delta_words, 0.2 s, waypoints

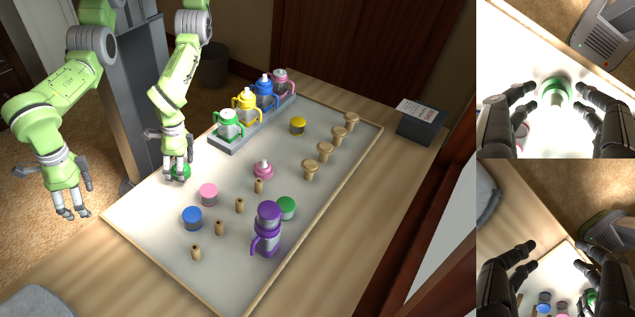R -374 638 477, 0 100 0, -23 0 97, 60, tips 19 -38 147, 18 38 146, -18 38 146, -18 -38 146. L -171 726 660, 0 100 0, 13 0 99, 61, tips 18 38 146, 18 -38 146, -18 -38 147, -18 38 147. Base. Camera 760, 0 72 69, 100 0 0

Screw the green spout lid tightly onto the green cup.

R right 0 open 1t500500500i500501500m500500500r500499500 L down 4 tipaway 0 open 1i500500500m500500499r500500499
